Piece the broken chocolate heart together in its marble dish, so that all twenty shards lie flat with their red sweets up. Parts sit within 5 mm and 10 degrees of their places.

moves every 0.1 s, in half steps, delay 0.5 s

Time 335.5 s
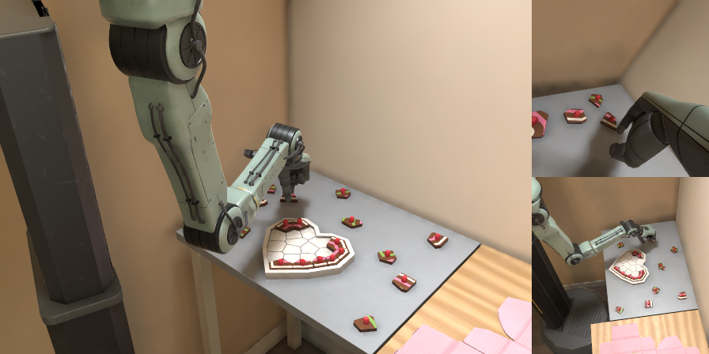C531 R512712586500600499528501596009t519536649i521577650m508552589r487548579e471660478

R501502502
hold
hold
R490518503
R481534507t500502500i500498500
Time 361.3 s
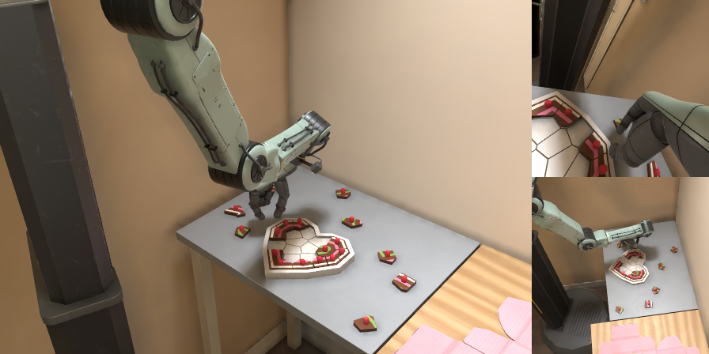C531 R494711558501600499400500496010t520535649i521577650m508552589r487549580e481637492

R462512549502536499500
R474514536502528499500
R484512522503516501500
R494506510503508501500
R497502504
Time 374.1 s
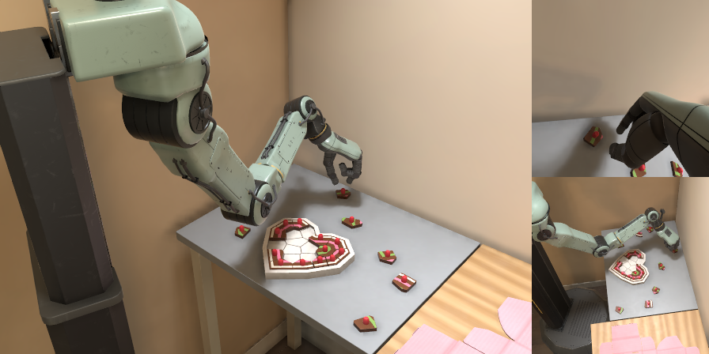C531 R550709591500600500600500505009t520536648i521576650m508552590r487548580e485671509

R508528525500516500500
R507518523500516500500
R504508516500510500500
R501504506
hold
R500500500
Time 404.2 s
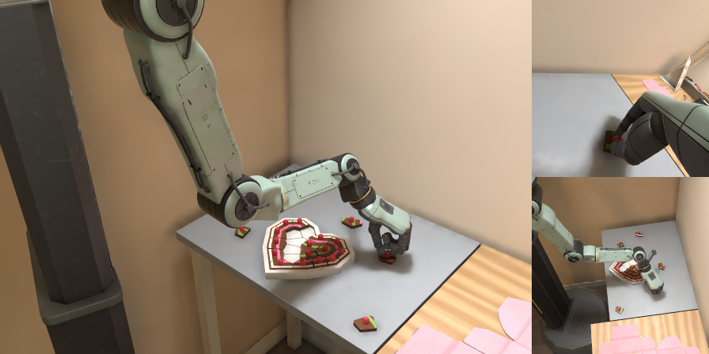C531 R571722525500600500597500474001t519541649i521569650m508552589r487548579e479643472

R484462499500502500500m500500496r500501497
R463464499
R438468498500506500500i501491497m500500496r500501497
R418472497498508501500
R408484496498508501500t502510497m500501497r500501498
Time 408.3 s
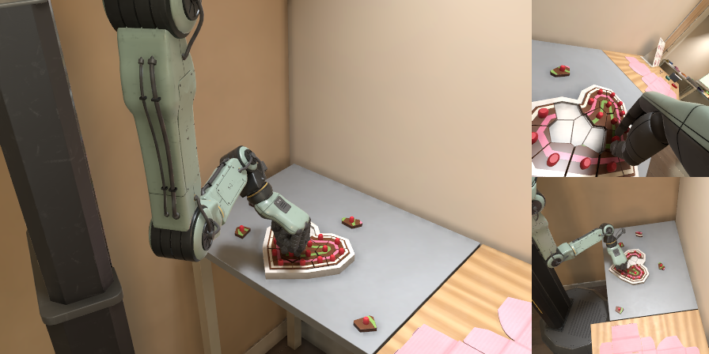C531 R510717523500600500590500457004t519540648i522571650m508554576r487551567e459647450

R500482500m500497507r500498508
R501468497m500501508r500499506
R511472486500506500500m500500506
R524484468500514500500m500502504
R539492444500520500500m500501502
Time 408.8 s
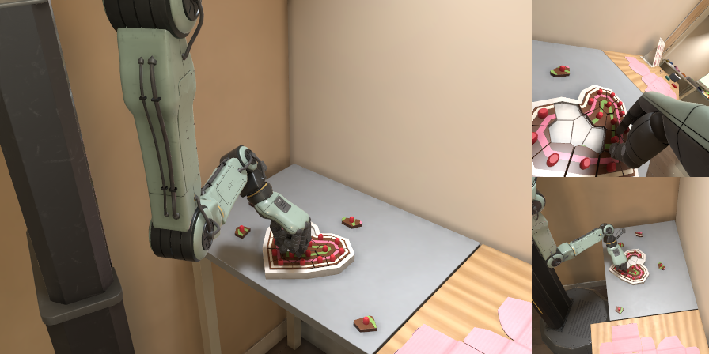C531 R510717523500600500590500457009t519536648i521576650m508551580r487549573e459647450

R549498425500524500500m500500502
R554500414499524498500
R557500410499522498500
R558500407499518498500
R557500410499514498500
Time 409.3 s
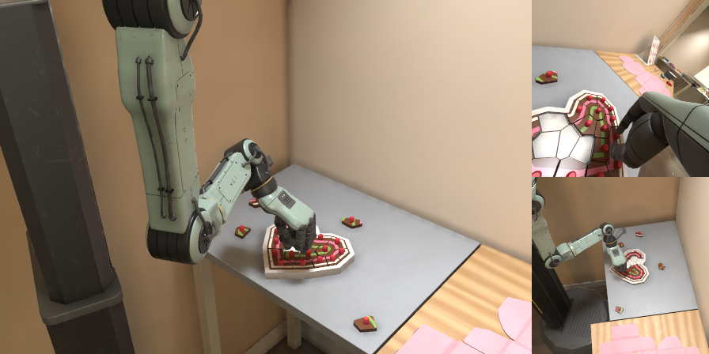C531 R514711518500600500587500451010t519536648i521577650m508552588r487548579e458647448

R555502411497512499500
R556500413496510497500
R552504417498506496500
R547510422498504496500
R537514436
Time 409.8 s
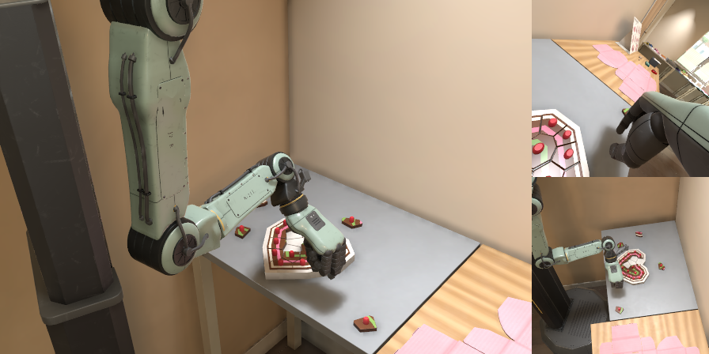C531 R530711491499600501575501434009t519536648i521577650m508552590r487548579e450646442

R526512455
R516510474
R508508489
hold
hold
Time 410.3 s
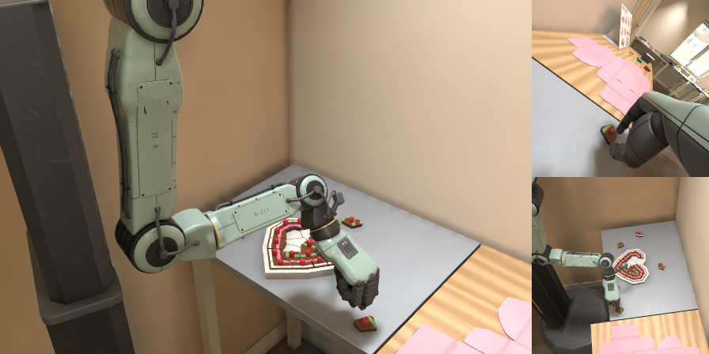C531 R543713470499600500571501430009t519536648i521577650m508552590r487548579e445645445

hold
R509518509
R517534516t500501500i500498500
R515532512t500504500i500495500
R507522505
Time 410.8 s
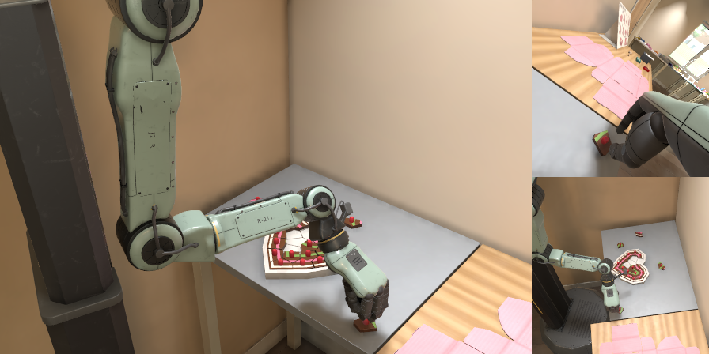C531 R546715466500600500571500430009t519536648i521577650m508552590r487548579e445645446

R500512500t500504500i500495500
Rt500504500i501495500
Ri501495500
Rt500499500i500499500
Rt500503499i500496498m500500499
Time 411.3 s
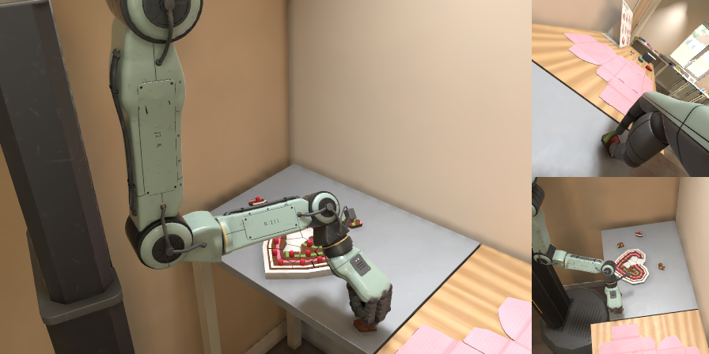C531 R549721469500600499571499430005t520539648i521573650m508552590r487548579e449646448

Rt501508498i501492497m500500496r500500497
Rt501510497i502490497r500500496
R500496500t501510497i501491497m500500496
R500488500t501510497m500500496r500500497
R500476500i501491497m500500496r500500497
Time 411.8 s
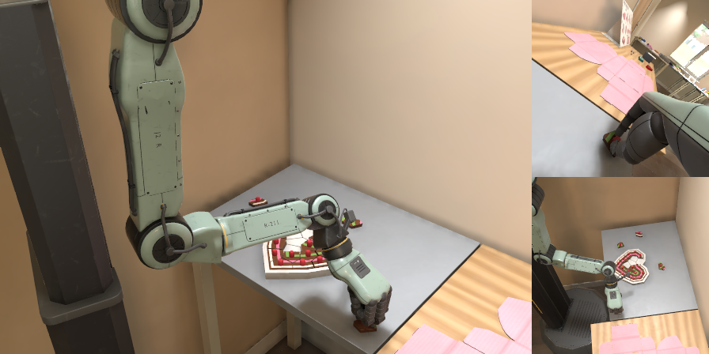C531 R548722468500600499571499430002t519540649i521570650m508552590r487548579e449646448

R500468504m500500496r500500497
R501462520500492500500m500500496r500501497
R503462537501480502500m500500496r500501497
R503466559501466502500
R501472576500454500500m500501497r500501497
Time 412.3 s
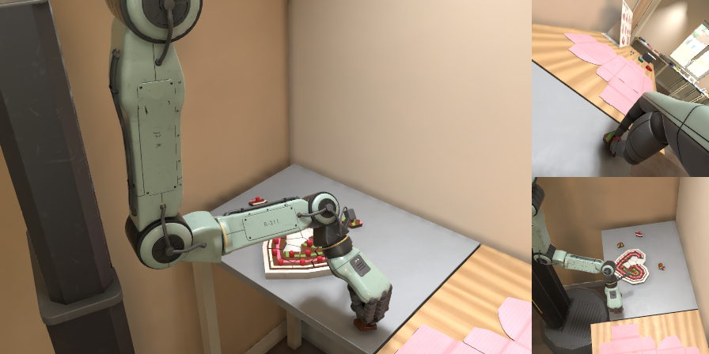C531 R548719468500600499571499430000t520542648i522569650m508552583r487548574e448646448

R496484581500448500500
R493496578502446499500
R488500573503444501500m500501499r500502499
R486500568503444501500
R486500564502444499500
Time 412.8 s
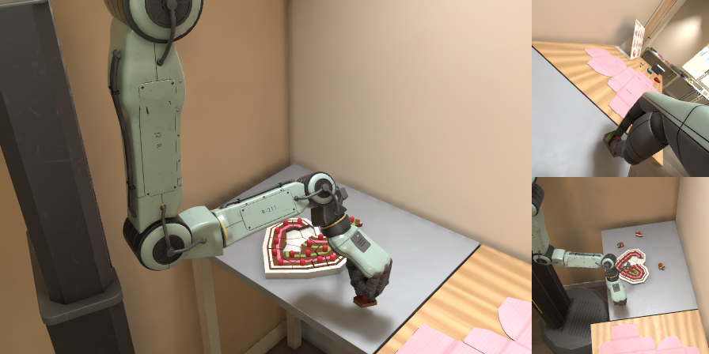C531 R549710479500600499583500445000t520542648i522569650m508553578r487549570e448646447

R481500559502444499500
R478500554503444501500
R476500550503446501500
R474500545503446501500
R470502542503444501500
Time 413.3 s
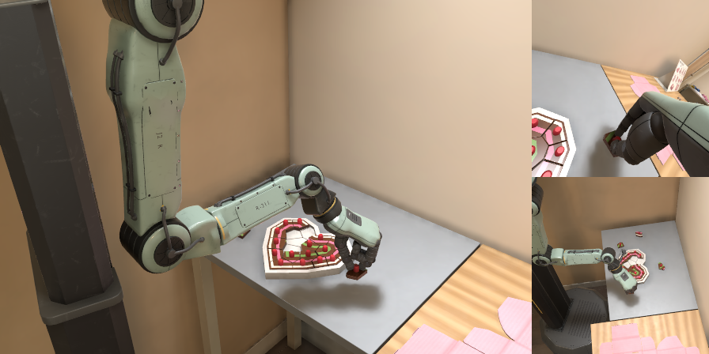C531 R546709499500600499600500494001t520542648i522569650m508554576r487552568e448646444

R470502538503444501500
R469500536501444502500
R466500535501444502500
R465500532503446501500
R463500528503446501500
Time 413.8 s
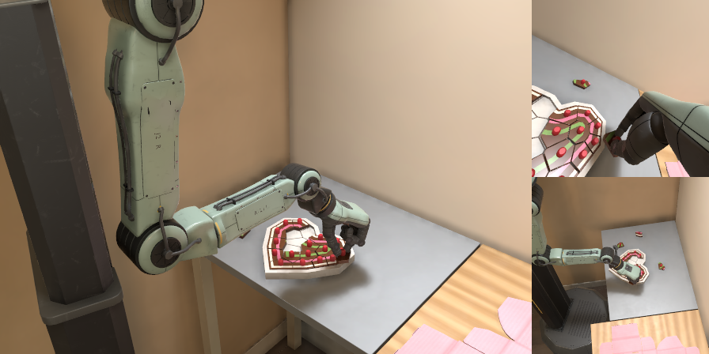C531 R540709513500600499589500545001t520542648i522569650m508554576r487552568e447645443

R462500526501444502500
R462500526501444502500
R461502525501444502500
R459502521501444502500
R458500519501446502500
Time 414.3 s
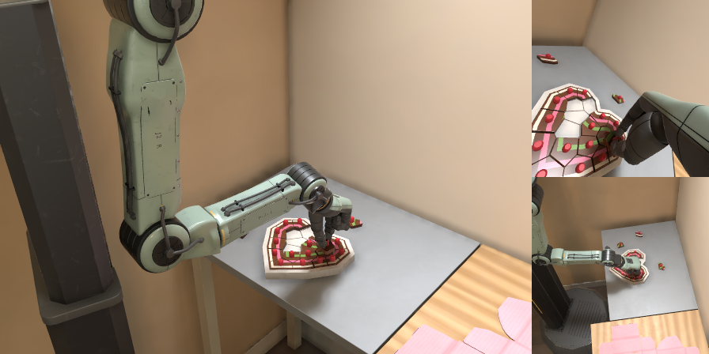C531 R529709524501600500550500587001t520542648i522569650m508554576r487552568e448646445

R458504515501450502500
R464506514501454502500
R471510510499462503500
R479512507499474503500
R488510504499486503500
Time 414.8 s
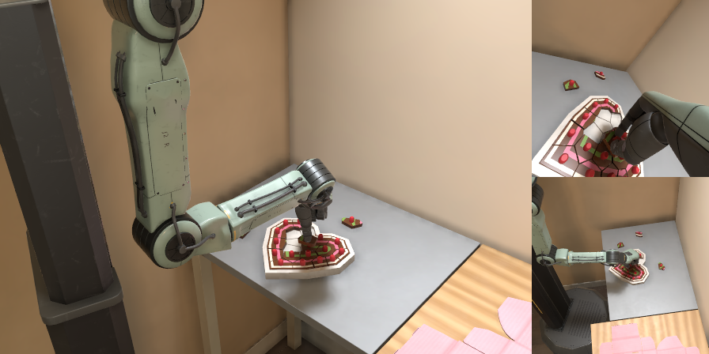C531 R518709530501600500499500600001t520542648i522569650m508554576r487552568e453646449

R496506500501494502500
hold
R500502500
hold
hold
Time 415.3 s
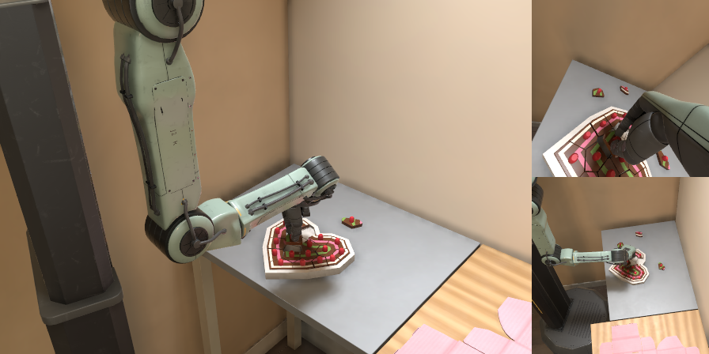C531 R511711533501600500469500595001t520542648i522569650m508554576r487552568e458647452

hold
R500510500500498500500
R500520500
R500524500500498500500
R498520501
R500512500
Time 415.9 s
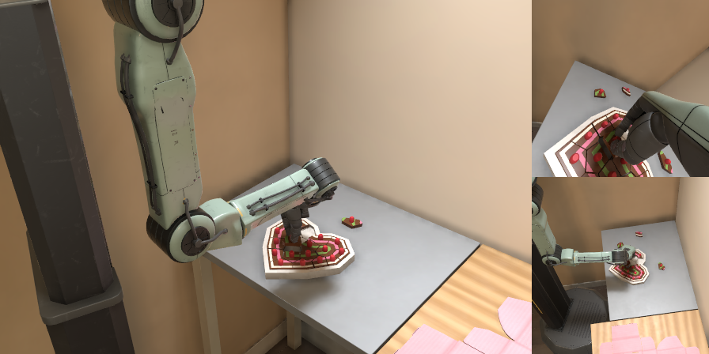C531 R511712533500600500469500595001t520542648i522569650m508554576r487552568e458647452

hold
hold
hold
R498502501500498500500
R498504501500496500500t501508498i501493498
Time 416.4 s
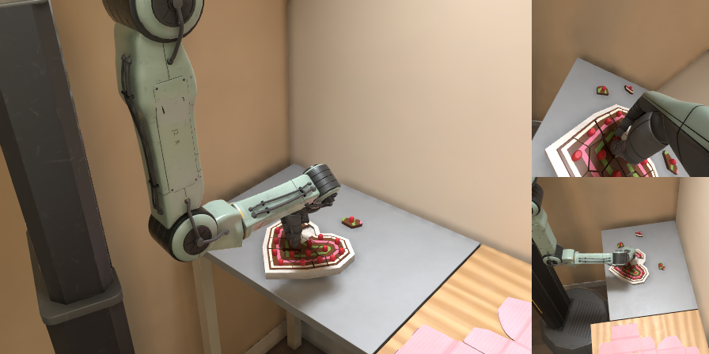C531 R511717533500600500467500594001t520542648i522569650m508554576r487552568e459647453

Rt500503499i500498499
R500502500t500499500i500501500
R500500500
R500498500t500499500
R500496500t500499500i500501500
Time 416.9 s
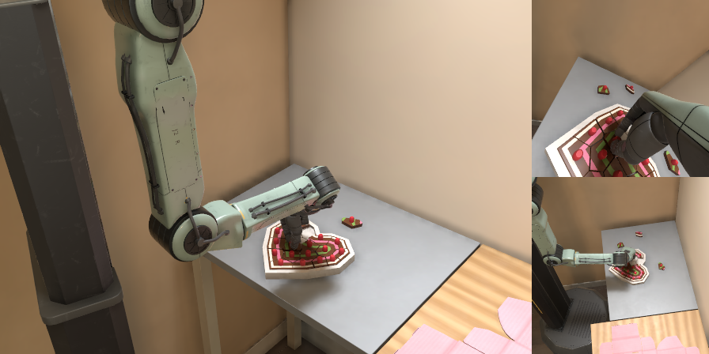C531 R511718533500600500466500594001t520542648i522569650m508554576r487552568e459647453

Rt500497500i499503500
Rt500495500i499505500
Rt500497500i499505500m500500502r500498504
Rm500498508r500497507
R500498500m500499505r500497508
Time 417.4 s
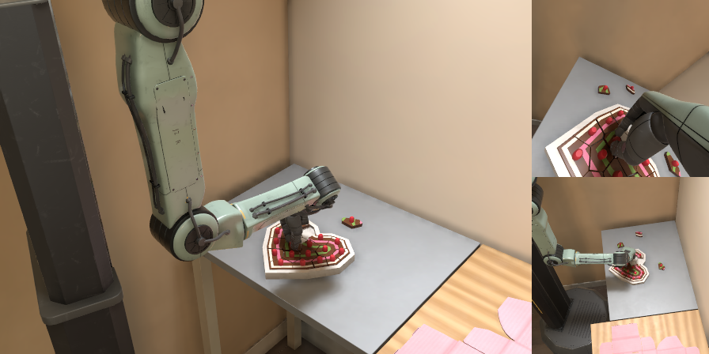C531 R511717533500600500466500594004t519540648i522571650m508554576r487552568e459647453

R500484500m500499508r500499507
R499468503m499500506r500500505
R495470516500506500500m499500506r500500503
R488484533500514500500
R480494557500522500500m500500502
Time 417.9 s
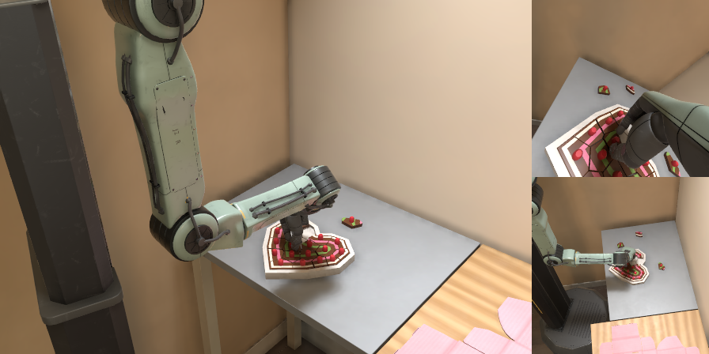C531 R511717533500600500466500594010t519536648i521576650m508553582r487549574e459647453

R475498578500530500500r500500501
R471498589500534500500
R469498592502536499500
R467500593502536499500
R467500593503536501500
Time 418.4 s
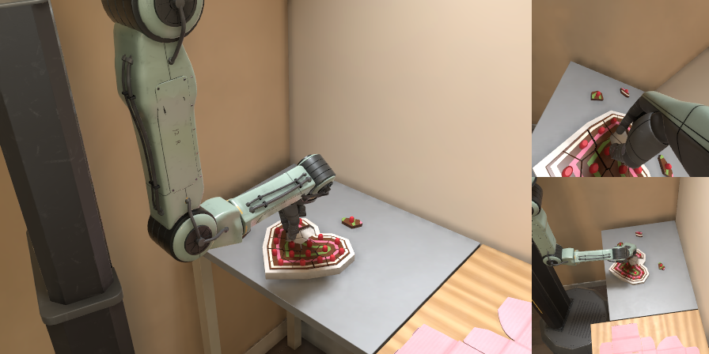C531 R509712538500600500473500596010t519536648i521576650m508553588r487549579e459647453

R468500591503536501500
R470500590502536499500
R472504586502534499500
R473508579502532499500
R478512563502524499500
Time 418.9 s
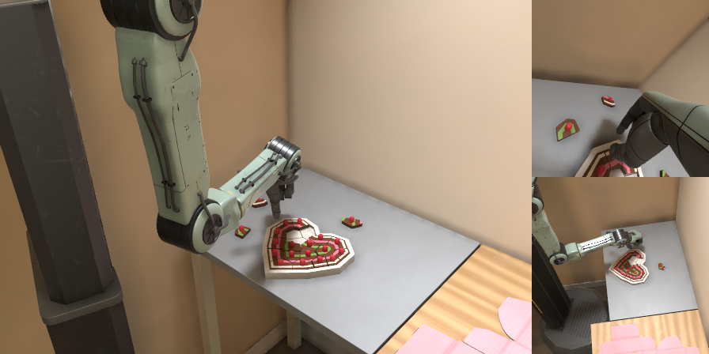C531 R500712565500600499509501600009t519536648i521576650m508552589r487549580e463647459

R484512544502516499500
R492508524502510499500
R497504511
hold
hold
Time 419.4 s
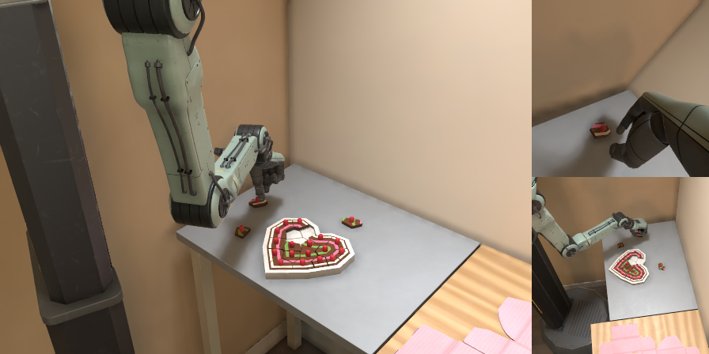C531 R492713587500600499538501593009t519536648i521576650m508552589r487549580e465644475

hold
R489518505500502500500
R480534510t500501500i500498500
R484532508t500504500i501495500
R495522503
R500512500t500504500i501495500
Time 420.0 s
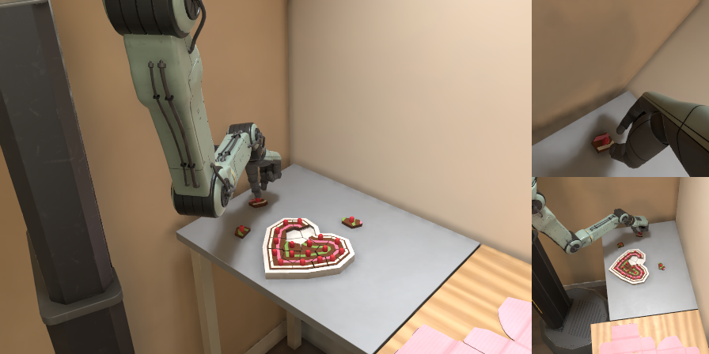C531 R491715591500600500542500591009t519536648i521576650m508552589r487549580e465644478

R502504499t500504500i500495500
Rt500504500i500495500
Rt500501500i500498500
Rt501504498i501495498m500500499r500500498
Rt501508497i502492496m500500496r500500496
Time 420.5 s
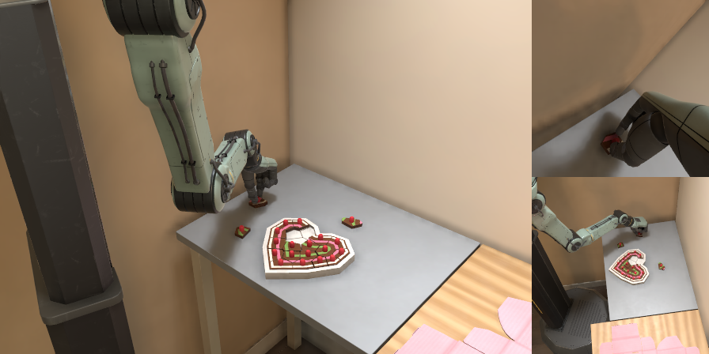C531 R488721592500600500543500590005t519539648i521573650m508552589r487549580e464643481

Rt501510497i502491496
Ri501491497m500500496r500500496
R500498500m500500496r500500497
R500494500m500500496r500500497
R500484500m500500496r500500497
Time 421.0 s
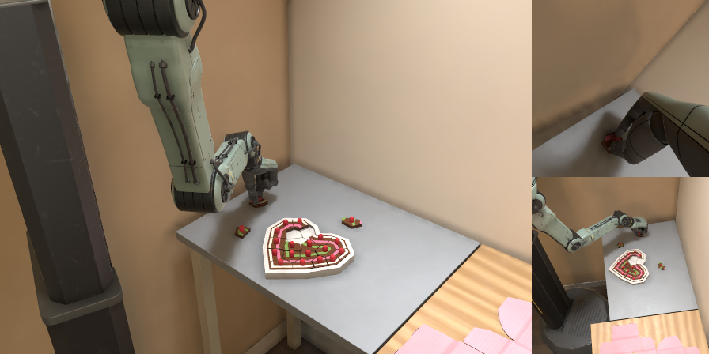C531 R488722592500600500543500590002t519540649i521570651m508553589r487549580e465643481

R500470500
R504462495500494500500m500500496r500501497
R511460486500486500500
R520464474501476502500m500500497r500501497
R530472462498468501500m500501497r500501498
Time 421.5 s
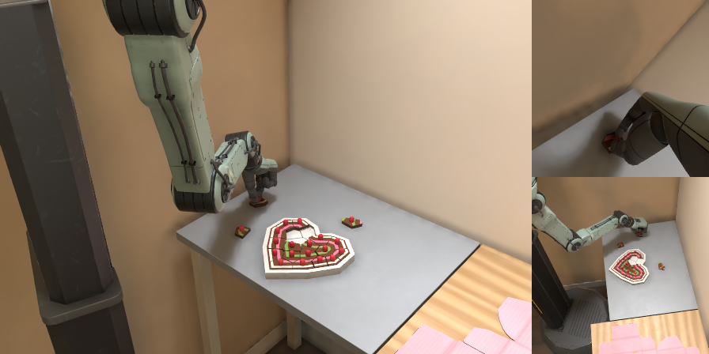C531 R488721592500600500543500590000t520541648i522569650m508553582r487549573e464643480

R534478458500462500500
R536488457500460500500r499502499
R536496457500460500500
R535502455498458501500
R538502451498456501500
